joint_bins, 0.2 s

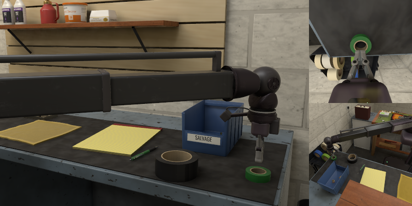R joints -43 259 259 0 -90 43, 779 682 56, 0 0 -100, 0 100 0, 0. Torso joints 650. Camera 877 -111 359, -44 88 -21, 90 45 0

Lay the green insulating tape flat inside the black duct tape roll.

128 128 128 128 128 128 0 113
